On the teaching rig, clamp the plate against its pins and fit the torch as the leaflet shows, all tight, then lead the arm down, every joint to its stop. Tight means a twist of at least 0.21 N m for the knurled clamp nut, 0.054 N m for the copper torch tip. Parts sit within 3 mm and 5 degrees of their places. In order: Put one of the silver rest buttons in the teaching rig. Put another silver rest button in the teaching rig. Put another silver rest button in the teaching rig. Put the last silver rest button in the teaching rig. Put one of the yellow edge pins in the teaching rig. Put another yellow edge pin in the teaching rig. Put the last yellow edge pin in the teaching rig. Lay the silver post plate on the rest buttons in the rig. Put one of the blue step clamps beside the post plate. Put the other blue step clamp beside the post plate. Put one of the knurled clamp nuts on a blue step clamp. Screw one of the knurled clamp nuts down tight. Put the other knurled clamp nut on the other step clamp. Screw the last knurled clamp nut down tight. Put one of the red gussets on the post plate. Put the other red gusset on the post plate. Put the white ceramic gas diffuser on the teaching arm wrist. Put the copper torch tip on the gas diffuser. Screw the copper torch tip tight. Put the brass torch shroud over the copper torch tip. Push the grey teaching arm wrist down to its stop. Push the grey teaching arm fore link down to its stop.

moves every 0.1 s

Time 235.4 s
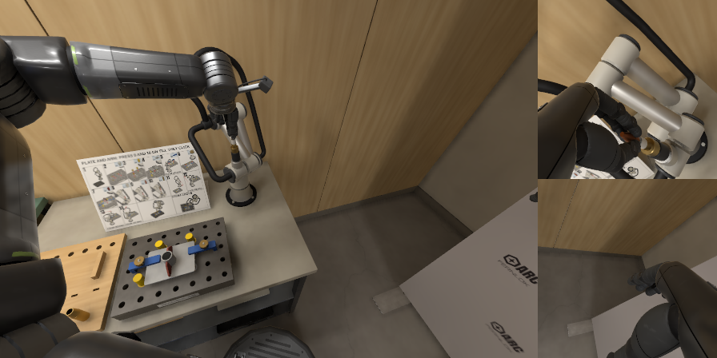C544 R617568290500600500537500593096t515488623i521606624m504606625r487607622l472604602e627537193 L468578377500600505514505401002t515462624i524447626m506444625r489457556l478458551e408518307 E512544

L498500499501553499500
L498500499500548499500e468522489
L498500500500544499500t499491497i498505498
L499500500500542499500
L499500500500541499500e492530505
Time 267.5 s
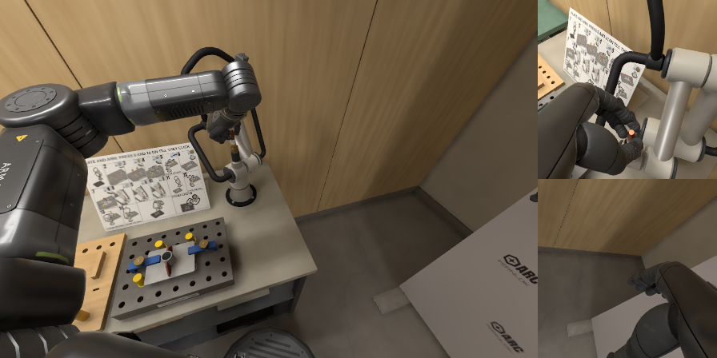C544 R617568290500600500537500593096t515488623i521606624m504606625r487607622l472604602e627537193 L468578376522585548598482487007t520462623i525441625m505439625r490457556l478458551e413538317 E512544

L499500499m500502499
Lt501498499i499503499
Lt499501501i499502500m501500500r500501502l500501502
Lt496497499i498503499m501502499r500502509l501503508
Lt497489497i498507498m500506498r500502506l501502505
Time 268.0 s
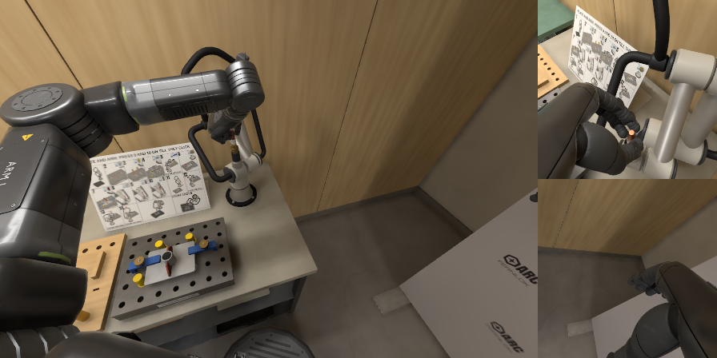C544 R617568290500600500537500593096t515488623i521606624m504606625r487607622l472604602e627537193 L469578376521585548598482489008t519463623i524441625m506439624r490459559l478460554e414538317 E512544

Lt499483493i498510496m500509496r500500501l501500501
L499499499500500500500
L499500499500504500500t501484493i498510496m500510496r500500497l501499498
L498500499500510500500r500499497l500500498
L497500499500520500500t501486495i498509497m500509497l500500498
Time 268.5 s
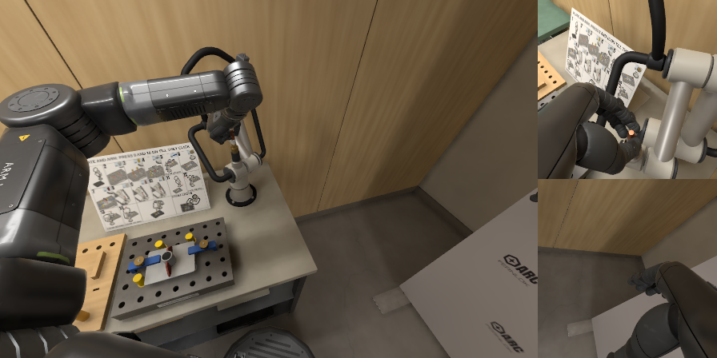C544 R617568290500600500537500593096t515488623i521606624m504606625r487607622l472604602e627537193 L468578376523585547597483483005t518461623i524442625m506439624r490459559l479459554e412538316 E512544

L497500500500530500500t501484493m500510496r500499497l500500498e469502486
L497500501500539500500l500499498
L497499502500548499500t499483493i497510496r499499498
L498499503500552499500m500508497l500499499e458512474
L499499504500553499500
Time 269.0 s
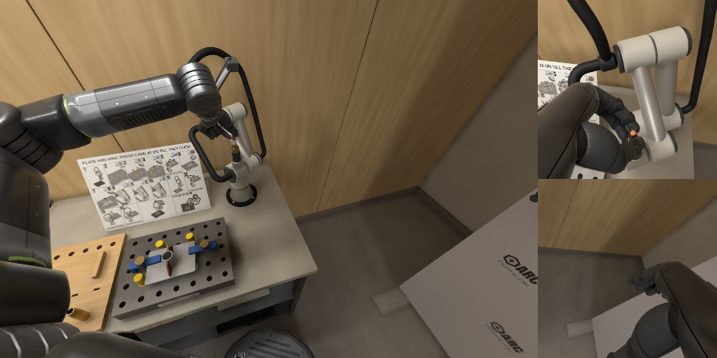C544 R617568290500600500537500593096t515488623i521606624m504606625r487607622l472604602e628537193 L468578376545586524570483431005t522462623i524442625m506441623r490458556l478459551e394541307 E512544

L500498503501541499500
L501498502501522499500t494482492m500504499
L502498500501507499500
Lt491481492m500502500
hold
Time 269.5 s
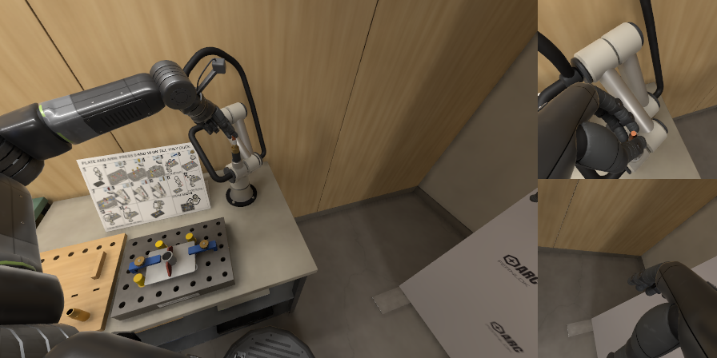C544 R617568290500600500537500593096t515488623i521606624m504606625r487607622l472604602e628537193 L467578376552586502531483407004t524462623i523442625m505444622r490457556l478458551e389544303 E512544

Lt495486495i499508498m501501500
L502497499t498495498i500503499m500501500
L502496499t500501500i500499500m500499500
L502495500t500502500m500499500
L502494500t500502500i499499500m500498500
L502491500t500503500i500498500m500497500
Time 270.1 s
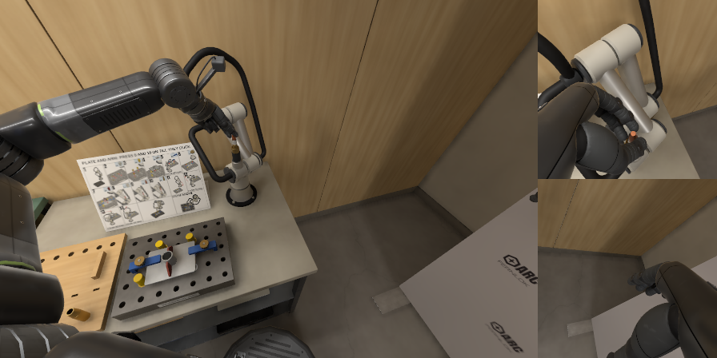C544 R617568290500600500537500593096t515488623i521606624m504606625r487607622l472604602e628537193 L468577376552585501531483407008t524464623i523439625m504442623r490457556l478458551e389544303 E512544

L501486499500500501500t499507500i500495499m501493500r500501501l500501501
L495480495501503506500t495512501i500490500m501487501r501503503l500500503
L487476488502508512500t494510501i500492500m501488502r500502506l501502505e497484494
L476481477503515521500t494507501i501494501m501494502r500501504l500501503
L467490466504521529500t496503500r500500503l501502504
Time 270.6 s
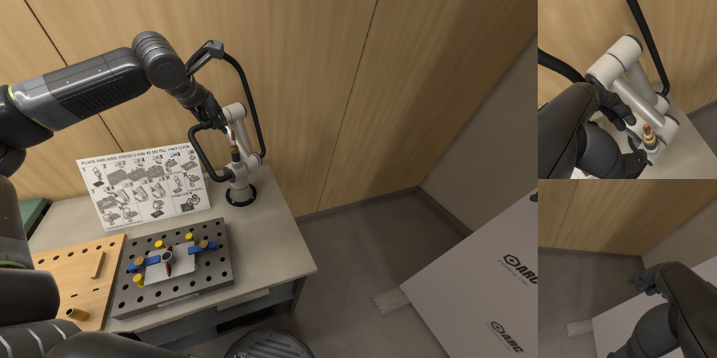C544 R617568290500600500537500593096t515488623i521606624m504606625r487607622l472604602e627537193 L463569371538592499523490403032t518476624i523430625m506428625r490460561l478460555e387538301 E512544

L459501459505522531500t497502500r500500502
L456510457504519526500r500500502l501501503
L455520458502512517500r500500502
L455526459501506509500r500500502l500500502
L455531459r500500502
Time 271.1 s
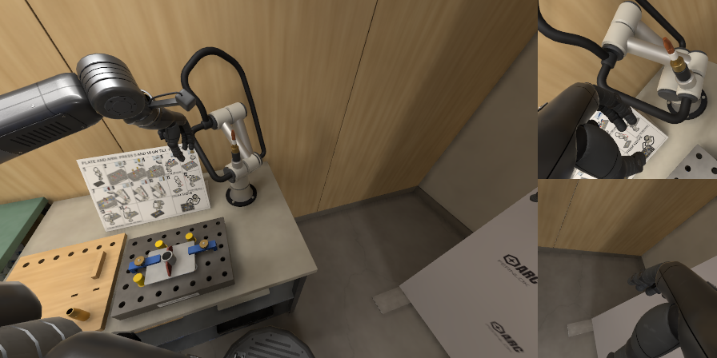C544 R617568290500600500537500593096t515488623i521606624m504606625r487607622l472604602e628537193 L438577348500600501497501400034t515478624i524429626m506429625r490460564l479461559e373543285 E512544

L456531461r500500502
L457531461
L457531461
L458531461e487525428
L458531462e494525427
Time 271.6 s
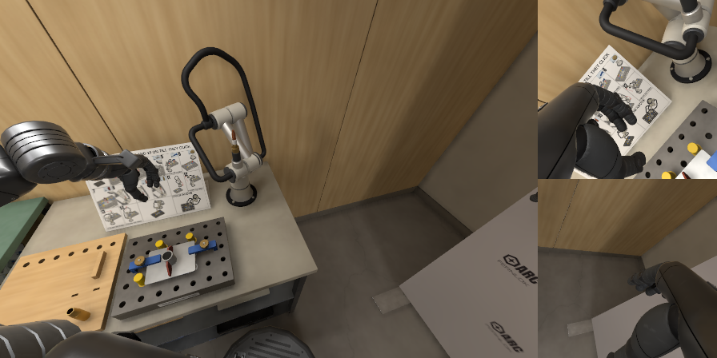C544 R617568291500600500537500593096t515488623i521606624m504606625r487607622l472604602e628537193 L416593328500600500498500400034t515478624i524429626m506429625r490460566l478461560e361556252 E512544

L458531462e502524425
L457532462e509519424
L458531462e516516425
L458532462e522512430
L457532462e527509436
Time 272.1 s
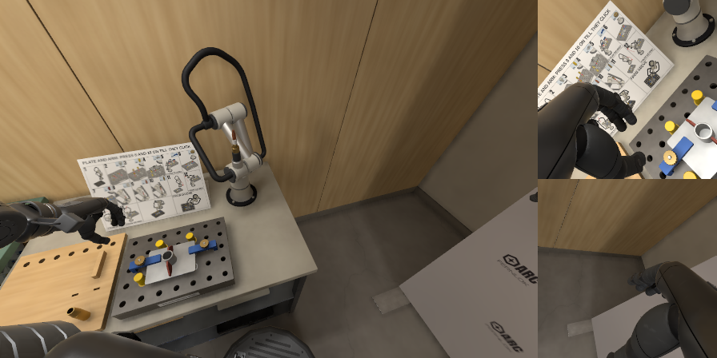C544 R617568291500600500537500593096t515488623i521606624m504606625r487607622l472604602e628537194 L397607311500600500497500400034t515478624i524429626m506429625r490460566l478461560e366566214 E512544

L457531462e529505443
L458531462e528496451
L458532462e521474463
L458532462e514455474
L458531463e507451488
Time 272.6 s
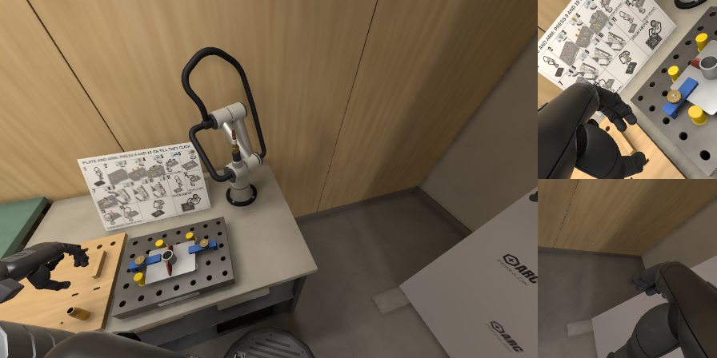C544 R618568291500600500537500593096t515488623i521606624m504606625r487607622l472604602e628538195 L373625289501600500497500400034t515478624i524429626m506429625r490460566l478461560e378558193 E512544

L460536465e502463498
L464541469e498483504
L477543480e493496509
L490539492e489505515
L498530499e491508512
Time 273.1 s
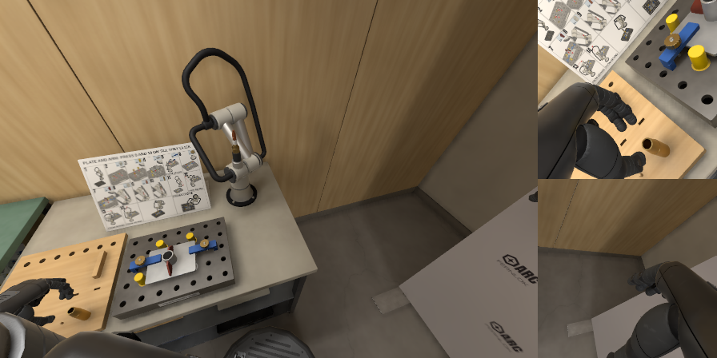C544 R618568291500600500537500593096t515488623i521606624m504606625r487607622l472604602e628537194 L361645278501600500498500400034t515478624i524429626m506429625r490460566l478461560e376549195 E512544

L500520501
L500509501
hold
hold
L501499501
hold
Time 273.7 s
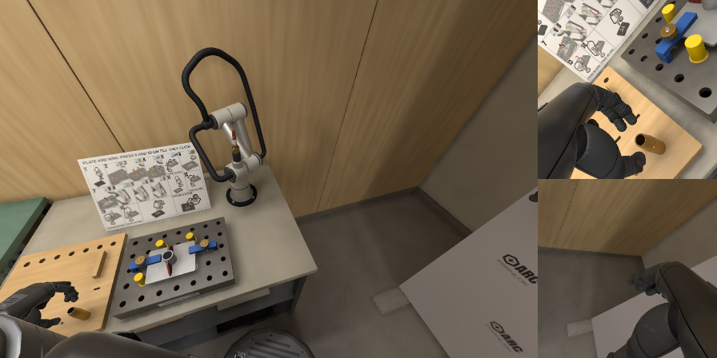C544 R618568291500600500537500593096t515488623i521606624m504606625r487607622l472604602e628537194 L361649278500600500498500400034t515478624i524429626m506429625r490460566l478461560e374552197 E512544

hold
hold
L501500502
hold
hold
L501499501
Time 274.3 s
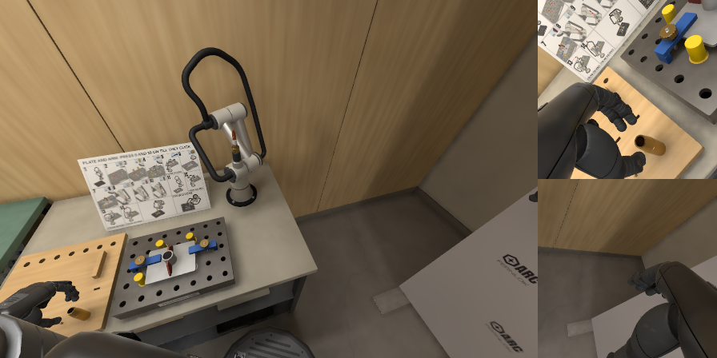C544 R618568291500600500537500593096t515488623i521606624m504606625r487607622l472604602e628537194 L361649278500600500497500400034t515478624i524429626m506429625r490460566l478461560e374552197 E512544

hold
hold
L501504501
L501509501
L501516501
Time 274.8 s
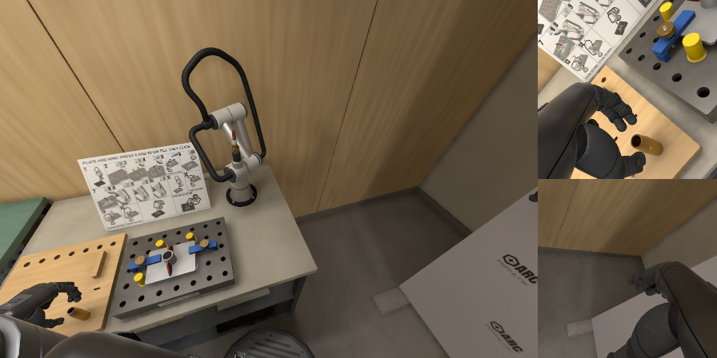C544 R618568291500600500537500593096t515488623i521606624m504606625r487607622l472604602e628537194 L361652278500600500497500400034t515478624i524429626m506429625r490460566l478461560e374553198 E512544

L500521501500500501500
L500523501
L501522501
L501516501
L500509500
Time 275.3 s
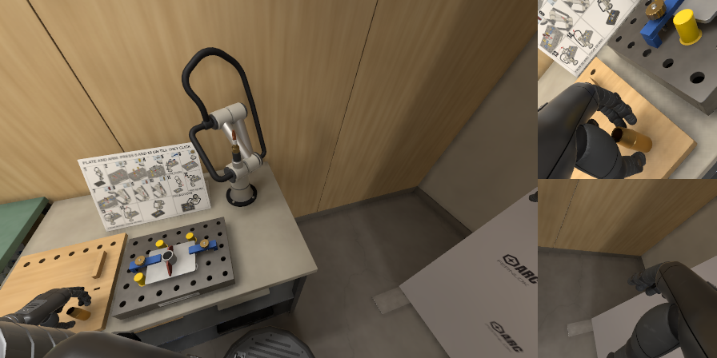C544 R618568291500600500537500593096t515488623i521606624m504606625r487607622l472604602e628537194 L361662278500600500497500400034t515478624i524429626m506429625r490460566l478461560e373560200 E512544

hold
hold
L501500501
hold
hold
L500499501t500495500i500506500m500505500
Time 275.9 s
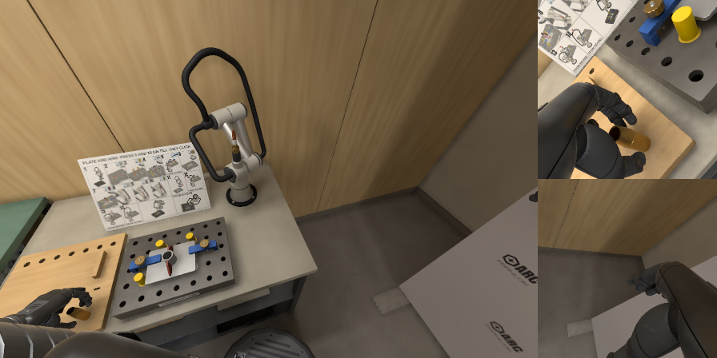C544 R618568291500600500537500593096t515488623i521606624m504606625r487607622l472604602e628537194 L361663278500600500497500400034t515478624i524429626m506429625r490460566l478461560e373561200 E512544

hold
Li500506500m500505500
Lt500496500i500506500m500505500
Lt499496500i500506500m500505500
Li500506500m500505500
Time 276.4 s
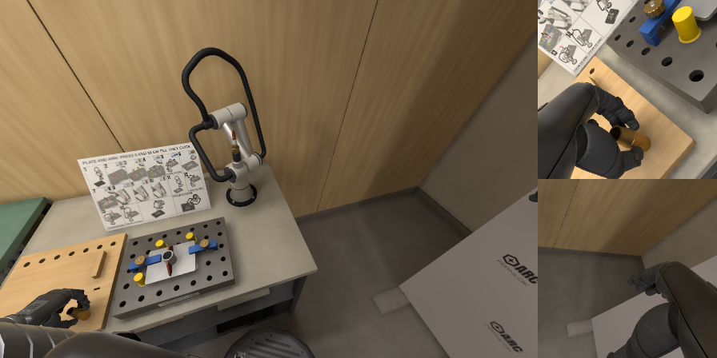C544 R618568291500600500537500593096t515488623i521606624m504606625r487607622l472604602e628537194 L361662278500600500497500400018t515471624i524438626m506437625r490460566l478461560e373561200 E512544

Lt500496500i500502499m500505500
Lt500496499i499503499m500501499
Lt501488497i498507498m500504498r500499498l500500498
Lt502481494i498510497m500507496r500500497l501500497
L500497501
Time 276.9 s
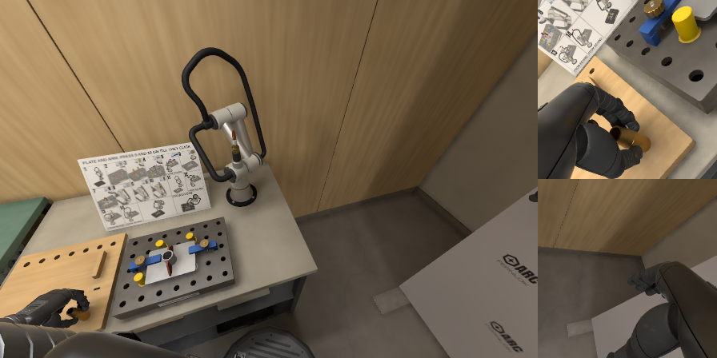C544 R618568291500600500537500593096t515488623i521606624m504606625r487607622l472604602e628537194 L361662278500600500497500400015t515469624i524440626m506439625r490460564l479461558e373561200 E512544

L500492501t502481494i498511496m499509496r500500497l501499497
L501482501r500500497
L501471501l501500498
L504458504t503479493i498512496m500510496r500500497l500500498
L510447510l500500498
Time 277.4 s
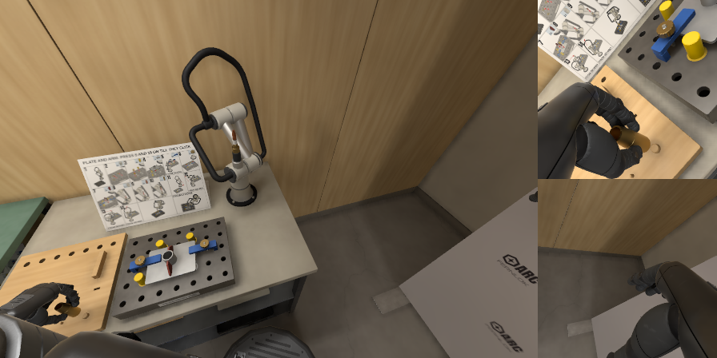C544 R618568291500600500537500593096t515488623i521606624m504606625r487607622l472604602e628537194 L362651279499600500498500400014t515469624i524440626m506439625r490460560l479461555e373552199 E512544

L519446518r500499497l500500498e498446514
L527454526499500500500l500499498e496449524
L534462532e497469519
L540463537500500499500r499499499e498496506
L542461539e497514500
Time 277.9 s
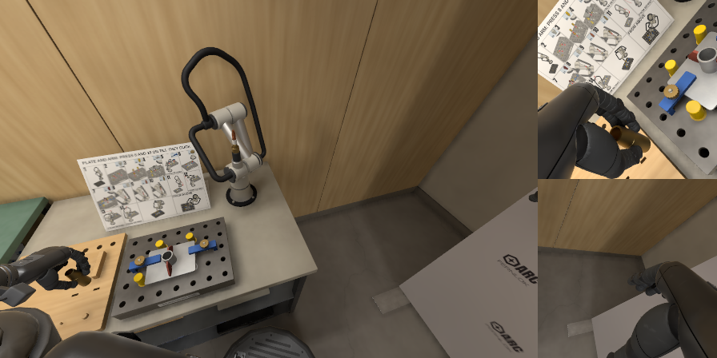C544 R618568291500600500537500593096t515488623i521606624m504606625r487607622l472604602e628538194 L377627293500600499497499400014t515469624i524441626m506440625r490459557l479459552e372534205 E512544

L543460540r500499499l500499499e492518508
L543460541e487517520
L543459542e483514531
L544460542r500499499e482514542
L544460541e483514551
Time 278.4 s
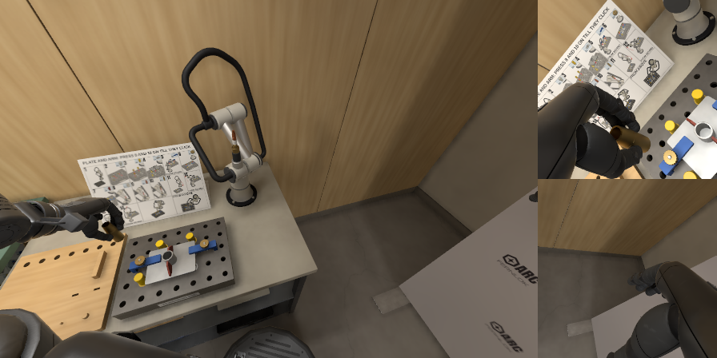C544 R618568291500600500537500593096t515488623i521606624m504606625r487607622l472604602e628537194 L399606313500600499498499400014t515469624i524441626m506440625r490458556l478458551e365542218 E512544

L544460541500500500500e485514560
L544459541e489516569
L544460541e496518577
L544460541
L544460541
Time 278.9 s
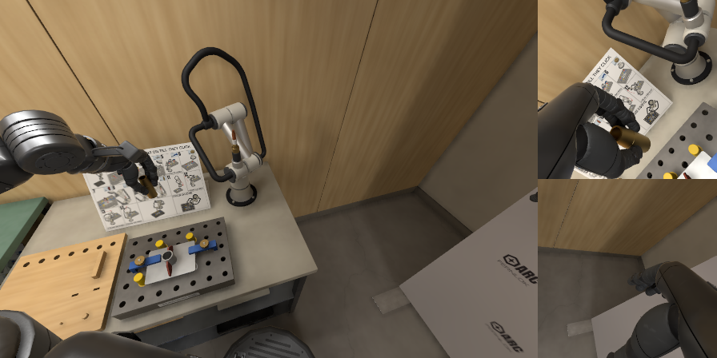C544 R617568291500600500537500593096t515488623i521606624m504606625r487607622l472604602e628537194 L421586333500600500498500400014t515469624i524441626m506440625r490457556l478458551e361550253 E512544

L544459541
L544460541
Re500500501 L544460541e537495572
L545461541t504478492e542488564
L546463542501502500500e545484556
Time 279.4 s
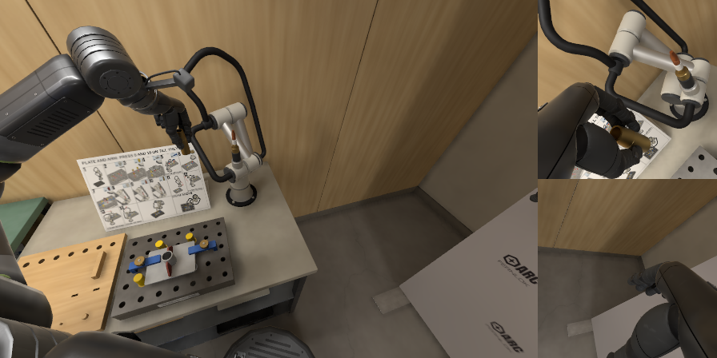C544 R617568290500600500537500593096t515488623i521606624m504606625r487607622l472604602e628537193 L443566354500600499498499400014t515469624i524441626m506440625r490457556l478458551e377551292 E512544

L548470543501504500500
L549481545501508500500
L548491545501511500500
L540502538500510500500
L530508529501508500500
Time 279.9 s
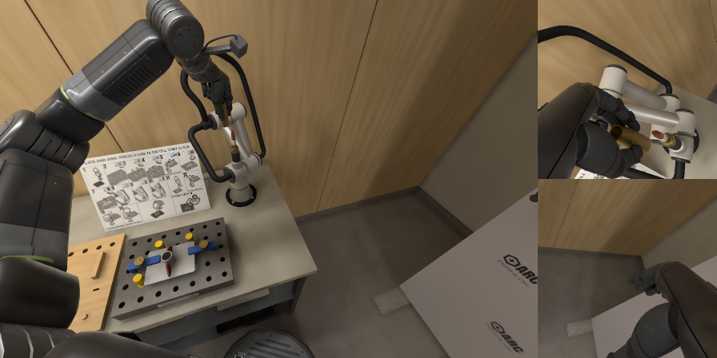C544 R617568290500600500537500593096t515488623i521606624m504606625r487607622l472604602e627537193 L465559373500600499485498401014t516469624i524440626m506439625r490457556l478458551e401546312 E512544

L516513516501505500500
L504514505
L498509500
L497503499
hold
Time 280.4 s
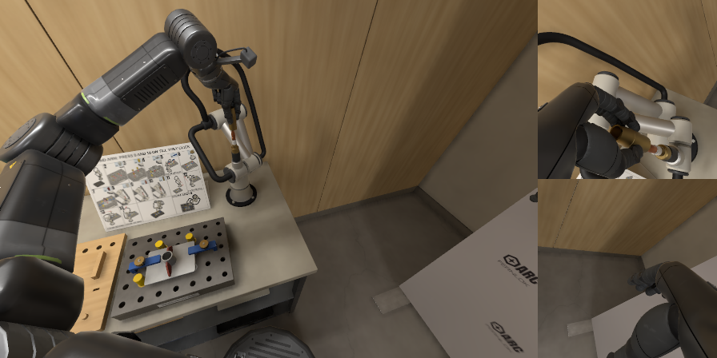C544 R617568290500600500537500593096t515488623i521606624m504606625r487607622l472604602e628537193 L469565377499600499480499402014t516469624i524440626m506439625r490457556l478458551e404549314 E512544

hold
hold
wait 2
L497499498
hold
hold
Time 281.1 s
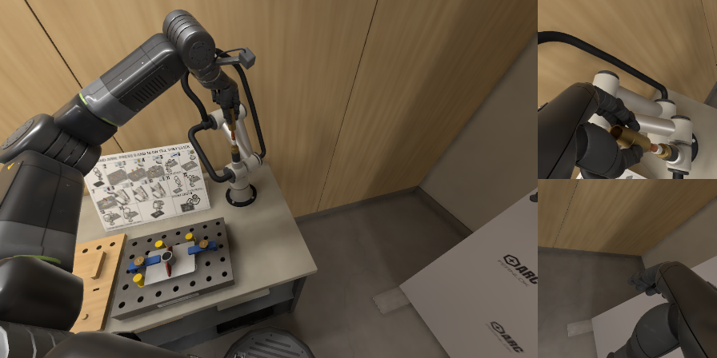C544 R617568290500600500537500593096t515488623i521606624m504606625r487607622l472604602e627537193 L469565377499600499480499402014t516469624i524440626m506439625r490457556l478458551e404549314 E512544

hold
L499500498502500499500
L499502497504500498500t503470487i496517493m499513494
L498504497503500498500t504467485i496519492m499515493
L498505499t504466485i496520492m499516493
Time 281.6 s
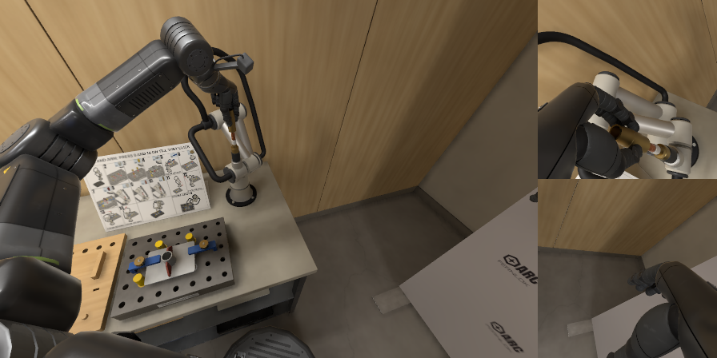C544 R617568290500600500537500593096t515488623i521606624m504606625r487607622l472604602e627537193 L469566376501600503480503402013t515468624i523440626m505440625r490457556l478458551e401550313 E512544

L499506500
L499509500
L499512500
L499515500
L499516500e495505497
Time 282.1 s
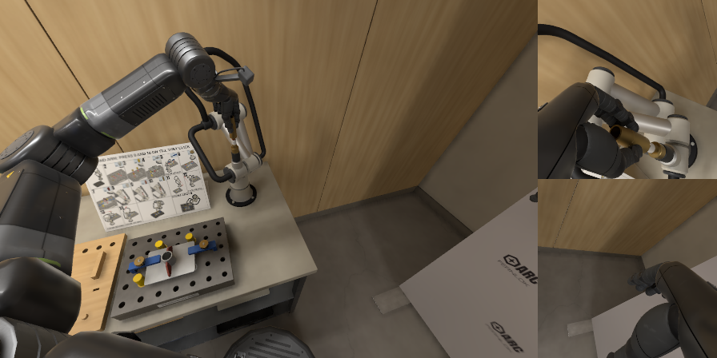C544 R617568290500600500537500593096t515488623i521606624m504606625r487607622l472604602e627537193 L469571377501600503480503402013t515468624i522440626m504440625r490457556l478458551e400553312 E512544

L498517500
L498514500
L499512499
L499509499t503466484
L499507500
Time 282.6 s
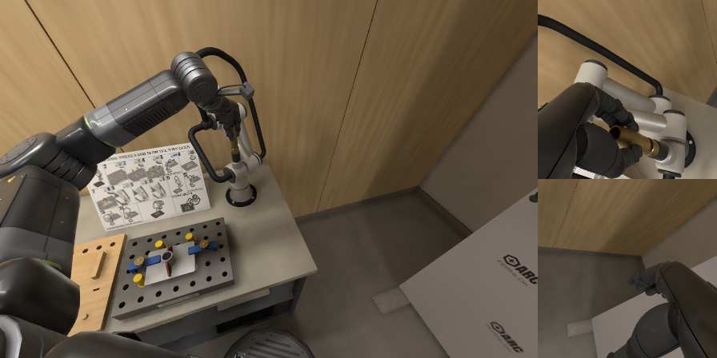C544 R617569290500600500537500593096t515488623i521606624m504606625r487607622l472604602e627537193 L469579377502600503480503402013t515468624i522440626m504440625r490457556l478458551e399556311 E512544

L499507500
L499509500
L498510500
L498511500
L498513500
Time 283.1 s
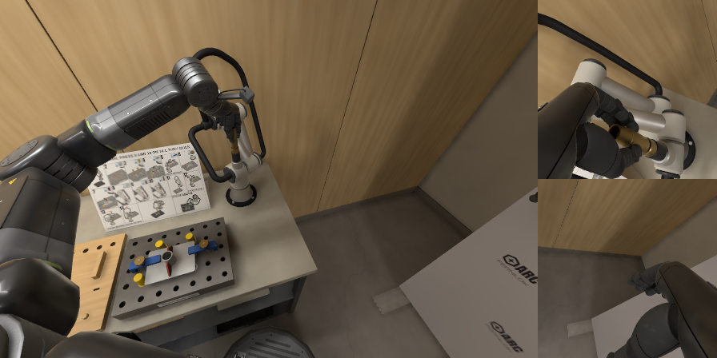C544 R617569291500600500537500593096t515488623i521606624m504606625r487607622l472604602e627537194 L469580377502600504480504402013t515468624i522440626m504440625r490457556l478458551e398557312 E512544

L498515500t503467485i498521491
hold
hold
L498510501t503468485i495516493m501517491
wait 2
L498506501t502472488i494513494m502515493
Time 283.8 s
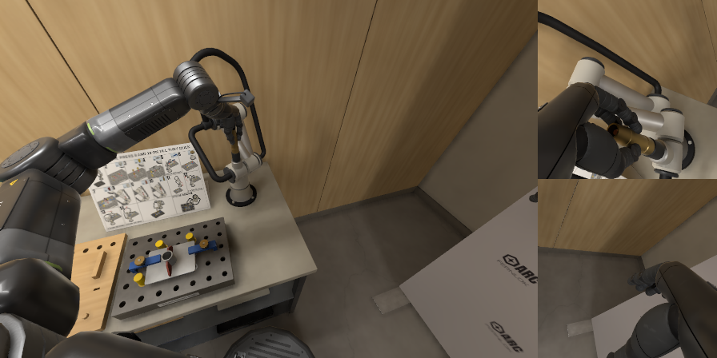C544 R617568291500600500537500593096t515488623i521606624m504606625r487607622l472604602e627537194 L469582377502600504480504402010t514467623i527444625m504439625r490457556l478458551e398558312 E512544

L498502501t502475490i494512495m502514494
L498499502t501477491i495512495m502513495
L498497501t501479492m501513495
L498497501i497512495m501512495
Lt502480493i497512496m500512495
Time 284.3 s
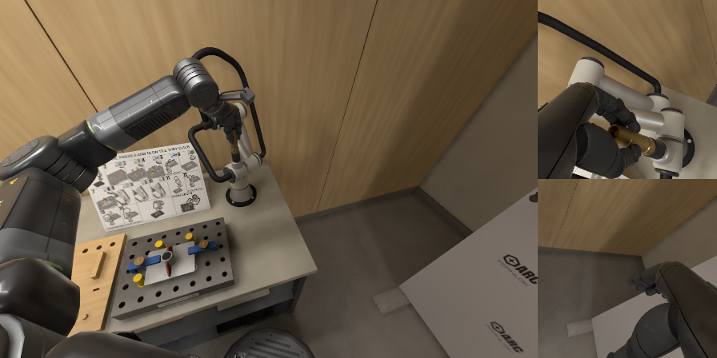C544 R617569290500600500537500593096t515488623i521606624m504606625r487607622l472604602e627537193 L469581376501600503480503402012t514468624i525442625m506438626r490457556l478458551e398557311 E512544

hold
Lt502481494
Li497511496
Lt501490497i498505498m500506498
L498499500t500499500i500499500m500499500
L498500500t500501500i500499500
Lt500501500i500498500m500498500
L499498500t500501500i500498500m500498500
L499493500t500502500i500497500m500497500
L499484500t500508499i499489499m500492499r500500503l500501503
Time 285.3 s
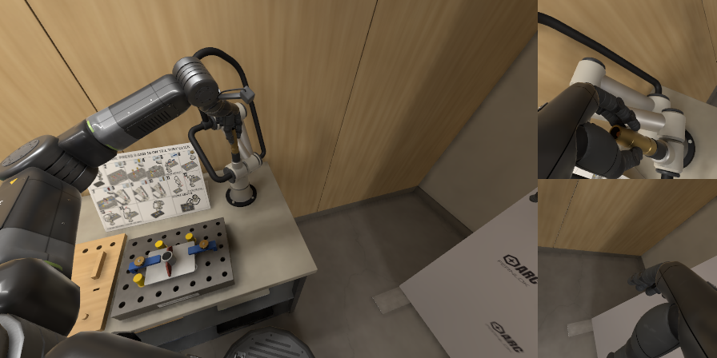C544 R617569290500600500537500593096t515488623i521606624m504606625r487607622l472604602e627537193 L469580377501600503480503402019t514471624i525438626m506435626r490457556l478458551e399557311 E512544

L499474500m500495499r500501504
L494472505495503495500t501504500i499493500r500502507l501502506
L484477513487509488500m501500500
L478485519483512483500r500500504l500500503
L479492519484511483500r500500502l500500502
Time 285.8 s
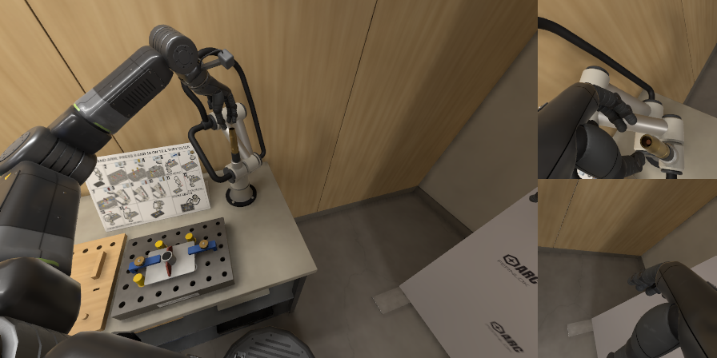C544 R617569291500600500537500593096t515488623i521606624m504606625r487607622l472604602e627537193 L464569381514598488471492405033t515477624i524429626m506430625r490459563l479461557e400553312 E512544

L485497513488508488500r500500502l500500502
L493499506494504494500
Lr500501502
hold
hold
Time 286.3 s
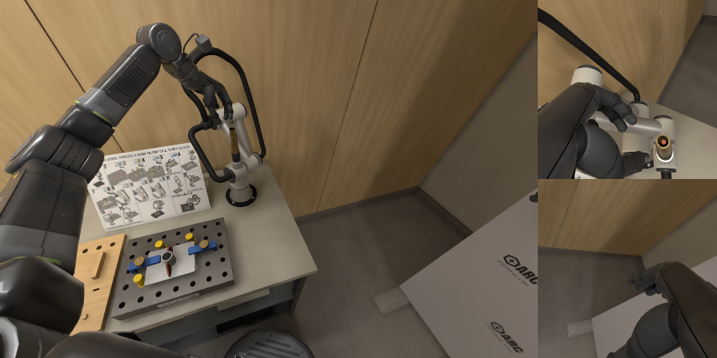C544 R617569290500600500537500593096t515488623i521606624m504606625r487607622l472604602e627537193 L461568384524594476462486408032t515477624i524429626m507430625r490460566l479461559e403553313 E512544

L499507499t500497500i500504499m500502500
L499515499t500495500i500507499m500504500
L499522499500499500500m500504500e493509496
L500525499t500496500i499504500m500504500e493509496
L501526499t500496500i500503500m500504500
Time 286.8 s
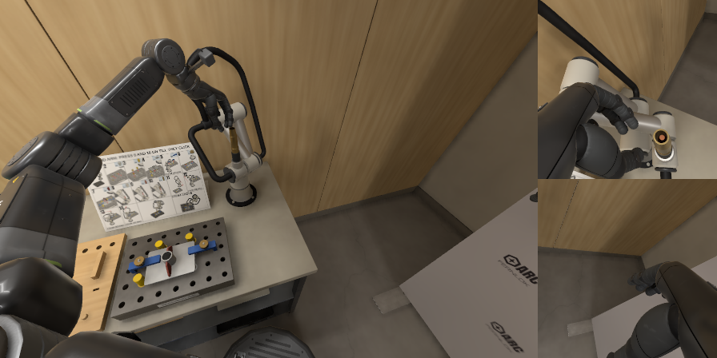C544 R617568290500600500537500593096t515488623i521606624m504606625r487607622l472604602e628537193 L461575383524594476463486408023t515472624i524435625m507434625r490460566l479461559e400556312 E512544

L501526498t500496500i500503500m500504500
L500526498t500496500i500504500m500505500
L500526499t500496500i500504500m500505500
L501526498t500496500i500504500m500505500
L501525497t500496500i500504500m500504500
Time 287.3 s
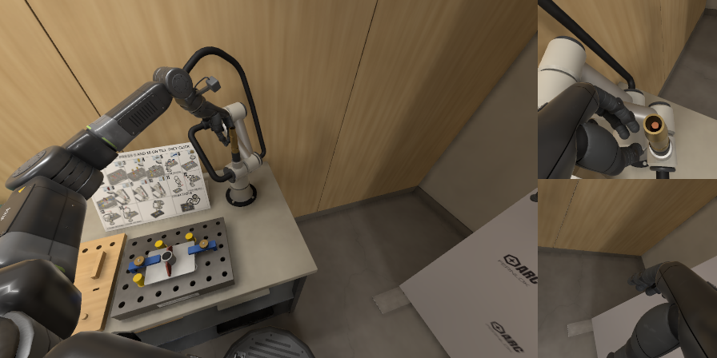C544 R617568290500600500537500593096t515488623i521606624m504606625r487607622l472604602e628537193 L462589383524594476463486408010t515466624i524441625m507441625r490460566l479461559e398563310 E512544

L502520496t500497499i499501500m500501500
L504513495501500501500t501489497i499505499m499505498r500499498l500500499
L507505492504500503500t500499500i499500500m500501500r500499500l500501500
L511500488507501507500t500494498i500503499m500504499r500500498l500500499
L517498482512503511500t501490496i499505498m500505498r500500497l501500497
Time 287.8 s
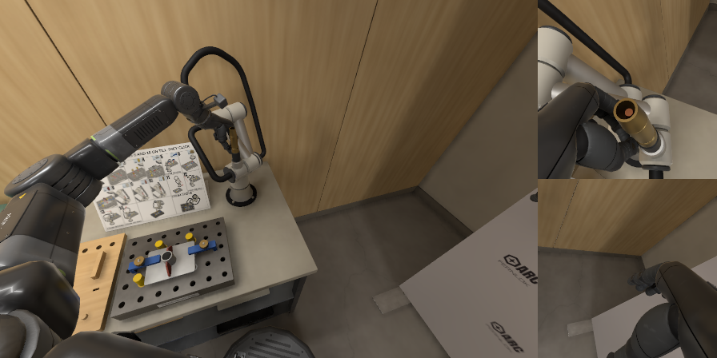C544 R617568290500600500537500593096t515488623i521606624m504606625r487607622l472604602e628537193 L464596380519596481464489407000t514457622i523443625m506445625r490460565l478461559e397565309 E512544

L524500476515505515500t502498500i500504499m500502499
L529504471517506517500i500504499r500500497
L531509469517506518500r500500497l501499498e507498505
L529516471517505519500t502501500l500499498
L526521474516505519500t502502500i500503499m500501499r499500497l500500498
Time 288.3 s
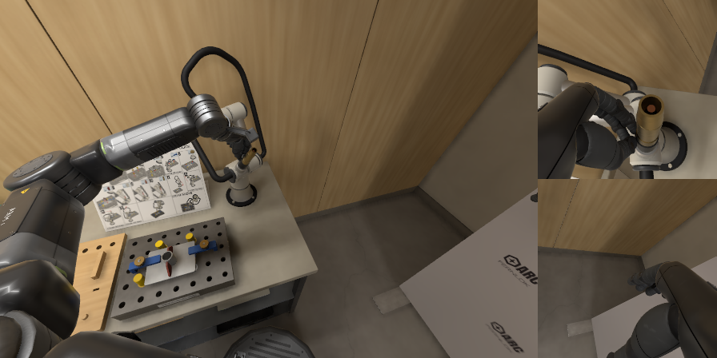C544 R617568290500600500537500593096t515488623i521606624m504606625r487607622l472604602e628537193 L474598371490599510458505409000t513457622i523443625m506446624r491460560l479460555e398564310 E512544

L521524479516505519500t502503501m499500500r499499498l500499498
L517526483516505519500l500499499
L513528486516505519500t502499500m500501500
L510531489516505520500r500499500
L506533492515504520500i500503499r500499499
